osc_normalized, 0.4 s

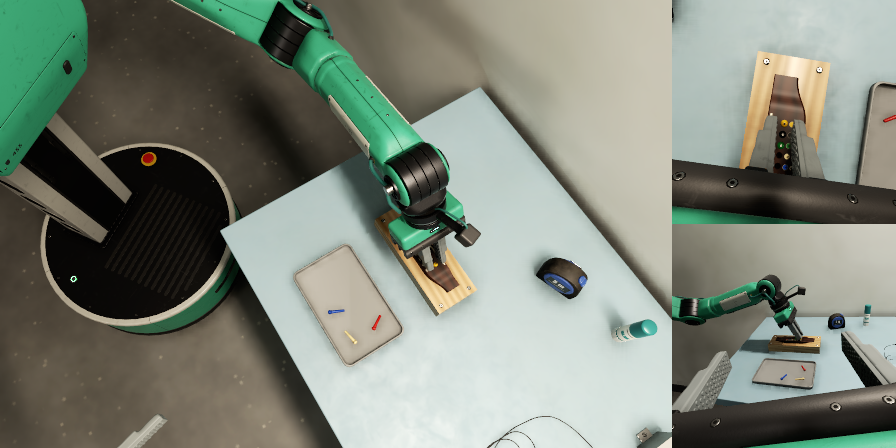R 616 -342 275, 33 94 -7, 94 -32 7, 110. L 797 64 57, 38 -20 -90, -57 -82 -5, 15. Camera 740 -222 907, -13 31 -94, 91 41 0

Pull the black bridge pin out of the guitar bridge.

[0.000, 0.000, 0.000, 0.000, 0.000, 0.000, -1.00, -0.005, 0.004, 0.008, 0.000, 0.000, 0.000, 0.73]
